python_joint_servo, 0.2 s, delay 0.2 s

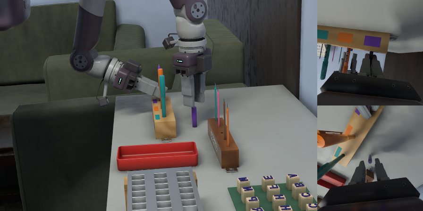R joints -13 67 23 61 0 29 67, 517 -86 73, 0 0 -100, 81 59 0, 30. L joints -23 67 56 71 0 -79 0, 461 23 68, 84 -34 -43, 38 93 0, 9. Torso joints 825. Base. Camera 165 -1286 466, 20 93 -31, 97 -23 -6
right.servo_j([-0.221, 1.165, 0.400, 1.068, 0.004, 0.507, 1.161])
right.gripper.move(0.030)
left.servo_j([-0.397, 1.166, 0.978, 1.239, 0.007, -1.374, 0.002])
left.gripper.move(0.009)
torso.move(0.825)
base.move(0.000, 0.000, 0.000)

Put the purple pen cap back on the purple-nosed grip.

right.servo_j([-0.222, 1.182, 0.397, 1.056, 0.004, 0.505, 1.162])
left.gripper.move(0.000)
